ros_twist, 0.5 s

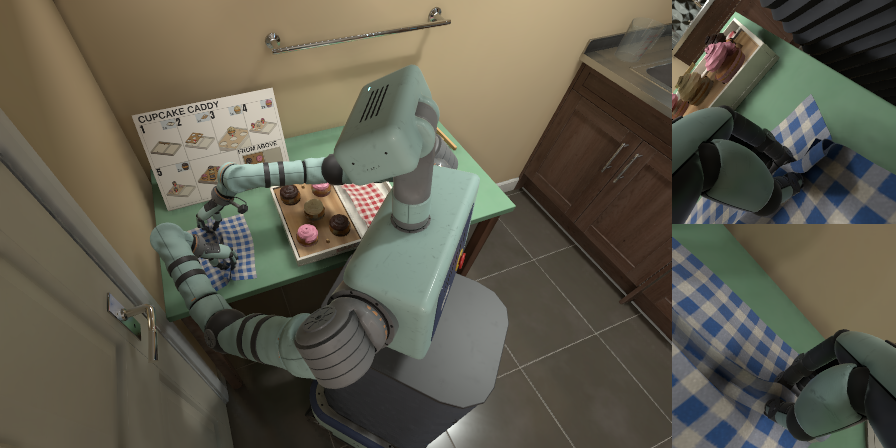R 619 -21 816, 2 3 -100, 67 74 3, 0, tips 13 37 102, 17 48 105, 4 49 104. L 498 69 812, -3 -3 -100, 66 75 -4, 0, tips 14 -39 101, 17 -50 105, 4 -46 104. Base. Camera -17 429 1717, 27 -56 -78, -89 -45 2

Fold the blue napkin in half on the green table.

right_twist: {linear: {x: -0.001, y: 0.001, z: 0.044}, angular: {x: 0.00, y: 0.00, z: 0.00}}
right_gripper: {position: 0.000}
right_thumb: {thumb_x: 0.000, thumb_y: 0.000, thumb_z: 0.000}
right_index: {index_x: 0.000, index_y: 0.000, index_z: 0.000}
right_middle: {middle_x: 0.000, middle_y: 0.000, middle_z: 0.000}
left_twist: {linear: {x: -0.002, y: 0.001, z: 0.058}, angular: {x: 0.00, y: 0.00, z: 0.00}}
left_gripper: {position: 0.000}
left_thumb: {thumb_x: 0.000, thumb_y: -0.005, thumb_z: 0.000}
left_index: {index_x: 0.000, index_y: 0.000, index_z: 0.000}
left_middle: {middle_x: 0.000, middle_y: 0.000, middle_z: 0.000}
cmd_vel: {linear: {x: 0.000, y: 0.000}, angular: {z: 0.000}}
